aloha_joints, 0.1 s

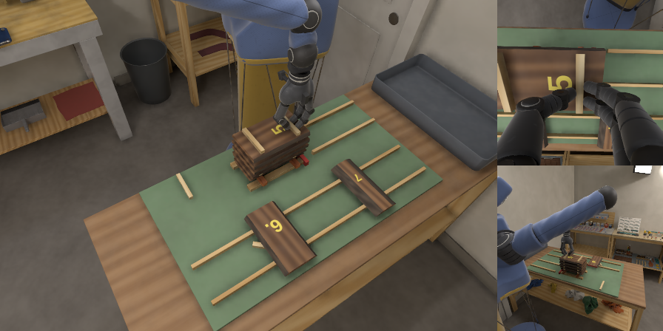R joints 121 28 -112 131 -68 16 79, 555 -67 198, 0 0 -100, -38 93 0, 11, tips 0 -18 176, 15 15 178, -15 16 178. Torso joints 706. Base. Camera 1326 -326 1032, -59 9 -80, 14 99 1
[2.110, 0.489, -1.955, 2.286, -1.183, 0.277, 1.371, 0.07, 0.000, -0.018, 0.176, 0.015, 0.015, 0.178, -0.015, 0.016, 0.178, 0.706, 0.000, 0.000, 0.000]

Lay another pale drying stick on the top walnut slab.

[2.112, 0.490, -1.953, 2.285, -1.184, 0.281, 1.373, 0.11, 0.000, -0.020, 0.176, 0.015, 0.019, 0.178, -0.015, 0.020, 0.178, 0.706, 0.000, 0.000, 0.000]
